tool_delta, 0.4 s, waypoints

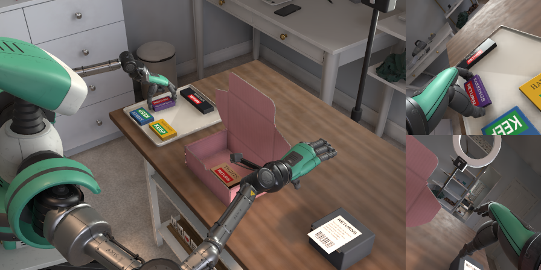R 244 825 946, 50 76 41, 58 -65 49, 96, tips 15 -12 123, 21 106 124, 4 106 125, -13 107 122, -28 104 102. L -187 1021 1553, 0 100 -1, -87 0 -49, 80, tips 15 -1 125, 24 -96 126, 6 -96 125, -10 -41 59, -22 -40 54. Base. Camera 1042, -2 60 80, 100 3 0

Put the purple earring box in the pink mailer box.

R500500500t500500500i500500500m500500500r500500500l500500500 L534502438500500500485t500489501i500505500m500506501r500499498l500499499 B500501501
